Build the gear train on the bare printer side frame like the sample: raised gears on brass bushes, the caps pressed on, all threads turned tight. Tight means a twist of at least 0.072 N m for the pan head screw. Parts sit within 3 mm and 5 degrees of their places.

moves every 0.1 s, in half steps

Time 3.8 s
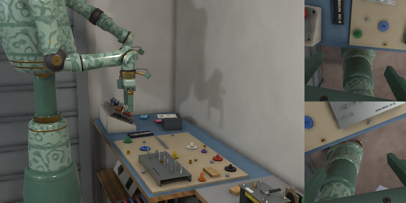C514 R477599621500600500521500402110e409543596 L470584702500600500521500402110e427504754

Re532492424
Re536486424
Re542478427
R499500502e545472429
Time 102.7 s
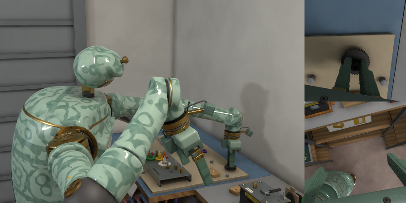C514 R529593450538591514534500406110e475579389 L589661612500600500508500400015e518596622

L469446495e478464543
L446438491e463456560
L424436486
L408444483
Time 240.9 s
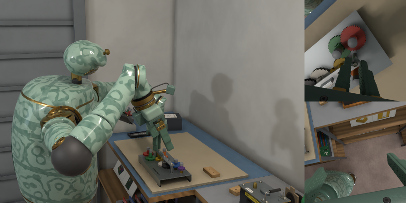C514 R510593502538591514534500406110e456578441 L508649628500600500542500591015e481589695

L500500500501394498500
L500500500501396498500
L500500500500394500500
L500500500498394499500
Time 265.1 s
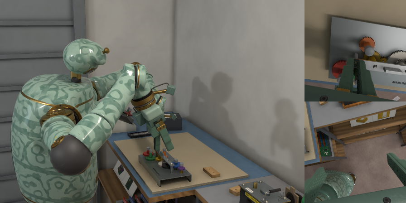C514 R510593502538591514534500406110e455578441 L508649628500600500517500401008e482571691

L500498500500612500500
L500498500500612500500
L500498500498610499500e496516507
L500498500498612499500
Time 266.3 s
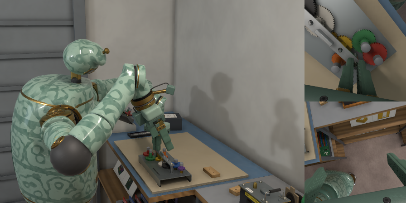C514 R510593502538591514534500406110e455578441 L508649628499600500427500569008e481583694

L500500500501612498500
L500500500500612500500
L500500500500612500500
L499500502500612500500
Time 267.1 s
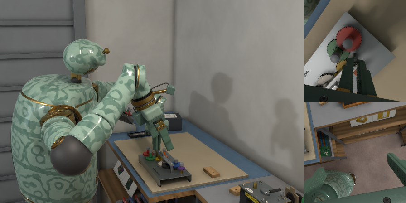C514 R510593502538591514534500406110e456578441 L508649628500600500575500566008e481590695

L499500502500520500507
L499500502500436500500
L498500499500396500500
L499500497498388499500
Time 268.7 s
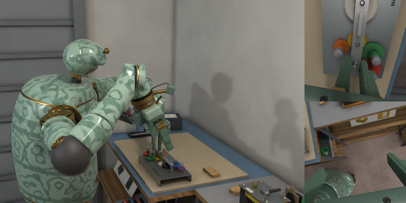C514 R510593502538591514534500406110e455578441 L508649628500600500405500469015e482578693

L500498500500388500500e500472496
L500498500500386500500
L498500499500388500500
L497500501498390499500
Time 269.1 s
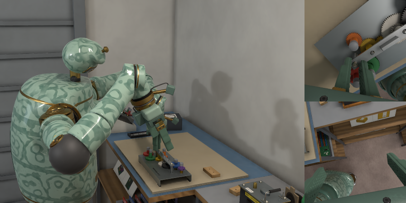C514 R510593502538591514534500406110e455577440 L508649628500600500450500413015e482573692

L500498500498390499500
L500500500500388500500
L498498499500388500500
L498498499500396500500
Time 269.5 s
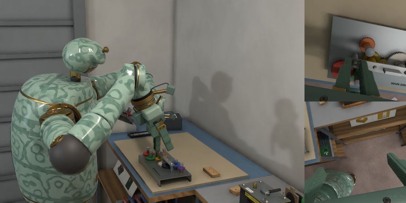C514 R510593502538591514534500406110e455577440 L508649628500600500540500408015e482569691

L500498500500434500500
hold
L499500502500496500500
hold
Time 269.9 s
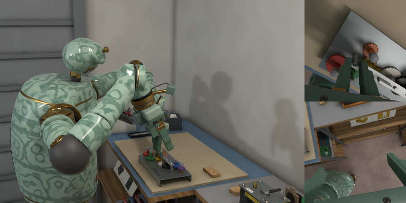C514 R510593502538591514534500406110e455577440 L508649628500600500565500424015e482567690

L498500499
L498500499500500500485
hold
hold
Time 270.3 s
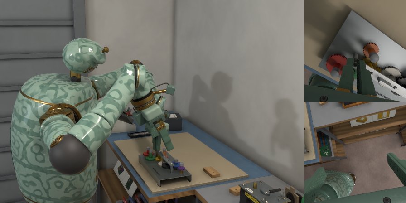C514 R510593502538591514534500406110e455577440 L508649628500600500565500424008e482567690

hold
L500500500498508499500
L500500500500546500500
L500500500500586500500
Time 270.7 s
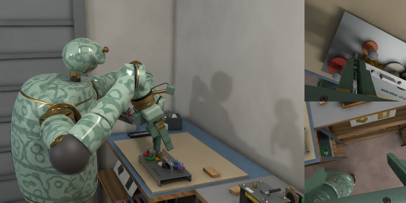C514 R510593502538591514534500406110e455577440 L508649628500600500546500411008e482568691

L500500500500606500500
L500500500500610500500
L500500500500610500500
L500500500500610500500
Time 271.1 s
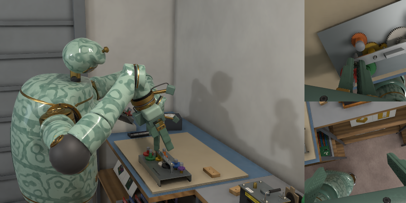C514 R510593502538591514534500406110e455577440 L508649628500600500467500406008e482573692

L500500500501610498500
L500500500501610498500
L500500500500610500500
L500500500500610500500
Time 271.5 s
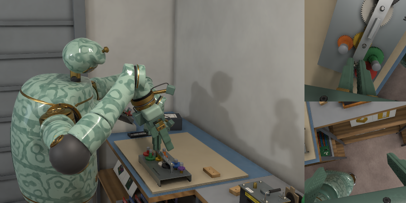C514 R510593502538591514534500406110e455577440 L508649628500600500409500460008e482577693

L500500500500610500500
L500500500500606500500
L498500499501580498500
L498500499500552500500
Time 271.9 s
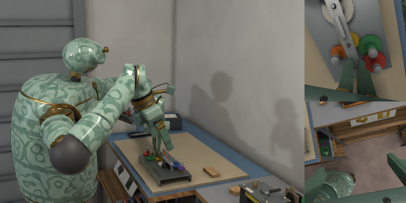C514 R510593502538591514534500406110e455577440 L508649628500600500403500525008e481581694

L498500499500538500500
L498500499500536500500
L498500499500538500500e501500503
L498500499500542500500
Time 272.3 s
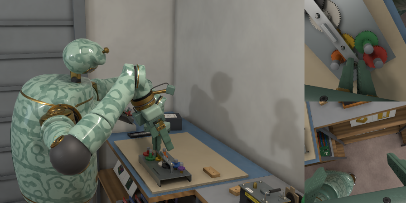C514 R510594502538591514534500406110e455578440 L508649628500600500414500551008e481582694

L498500499500566500500
L498500499500594500500
L498500499500606500500
L500500500500604500500
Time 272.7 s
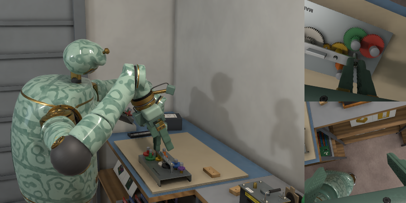C514 R510593502538591514534500406110e456578441 L508649628499600500465500594008e481584694

L500500500500464500500
hold
hold
hold
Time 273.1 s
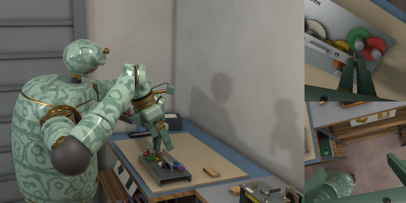C514 R510593502538591514534500406110e456578441 L508649628500600500442500582008e481584694

hold
L500500500500546500500
L500500500501592498500
L500500500501610498500
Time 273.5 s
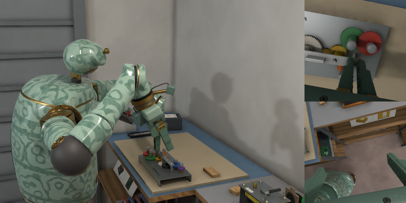C514 R510593502538591514534500406110e456578441 L508649628500600500481500598008e481586694

L498500499500610500500
L497500501500612500500
L499500502500604500500
L500500500500566500500
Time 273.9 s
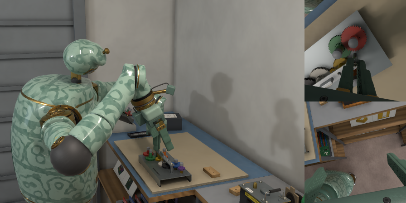C514 R510593502538591514534500406110e455578441 L508649628500600500555500584008e481590695

L500500500500526500500
hold
hold
L500500500500500500510
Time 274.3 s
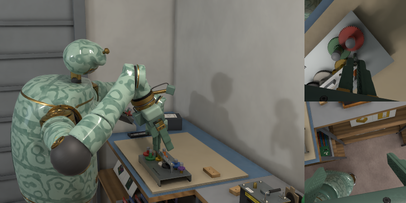C514 R510593502538591514534500406110e456578441 L508649628500600500559500581008e481590695

L499500502500500500507
hold
hold
L500500500500492500500
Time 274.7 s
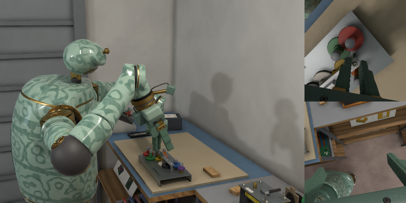C514 R510593502538591514534500406110e456578441 L508649628500600500558500581015e480590695

L500498500500456500500
L498496499500416500500e503478499
L500494500498396499500
L500494500498392499500
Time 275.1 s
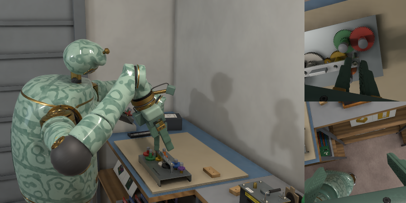C514 R510593502538591514534500406110e456578441 L508649628500600500501500600015e481587695

L498496499500392500500
L498496499500400500500
L500494500500438500500
hold
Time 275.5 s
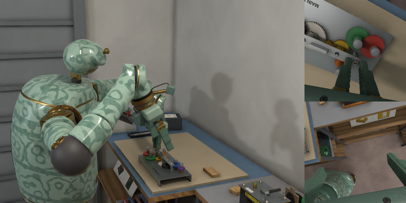C514 R510593502538591514534500406110e456578441 L508648628500600500446500584015e481583695

L498498499500496500500
hold
L500498500500500500485
hold
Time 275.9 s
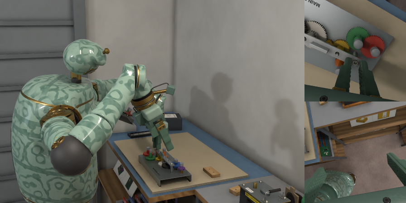C514 R510593502538591514534500406110e456578441 L508648628500600500445500584001e481583695

L499500502
hold
hold
hold
L498504499500516500500
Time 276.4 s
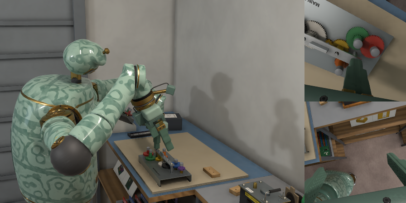C514 R510593502538591514534500406110e456578441 L508648628500600500447500585000e481583695

L498510499500530500500
L500514500500534500500
L500518500500540500500
L499522502502566501500
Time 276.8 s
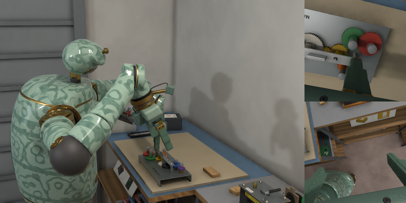C514 R510593502538591514534500406110e456578441 L508648628501600500474500596000e481585695

L499524502501594503500
L501526503501608503500
L500528504500612500500
L500530504500612500500e497526501
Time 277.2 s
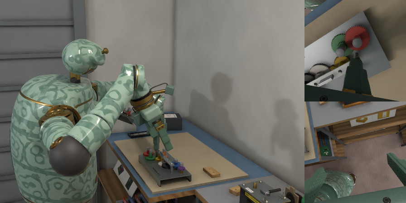C514 R510593502538591514534500406110e455578441 L508648627501600500550500587000e481589695

L502530505502612501500
L504532506502612501500
L504532506502604501500
L504532506502566501500
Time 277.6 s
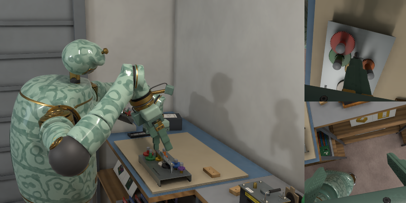C514 R509593502539591514534500406110e456578441 L507648627501600500596499528000e481591695

hold
L504530506499504502500
hold
hold
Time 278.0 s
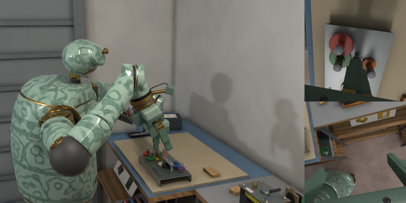C514 R510593502539591514534500406110e456578441 L507648627500600499597500524000e480592695

L504508506502500501500
L504484506502496501500
L505468503500478500500
L502456496500458500540
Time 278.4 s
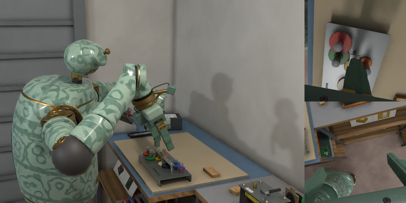C514 R511593502538591514534500406110e456578441 L508644628500600500594501535000e481590695

L502450492501438498540
L506444488500424500540
L511442483500418500540
L514442476500416500540
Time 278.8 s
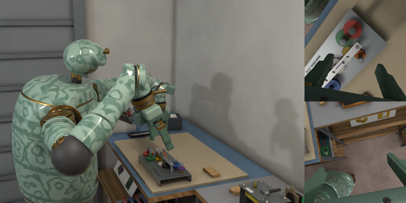C514 R510593502538591514534500406110e456578441 L510632625500600500561500579085e483580693

L518448469500416500525
L523458464498418499500
L524470461498424499500e521452463
L523480463500432500500e523458460
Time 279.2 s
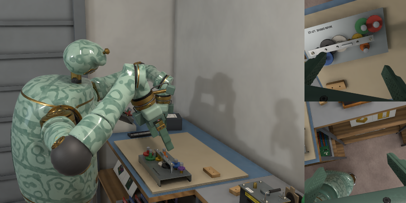C514 R510593502538591514534500406110e456578441 L515624617500600500507500600100e487569686

L518488469500448500500e517470466
L514494478500464500500
L508498488498482499500
hold
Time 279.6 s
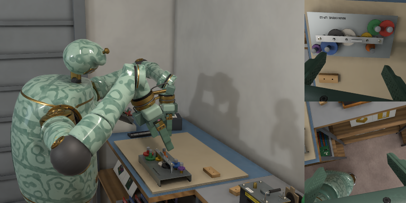C514 R510593502538591514534500406110e455578441 L518623613500600500484500599100e490564680

L499500502500500500500
L497500501
hold
hold
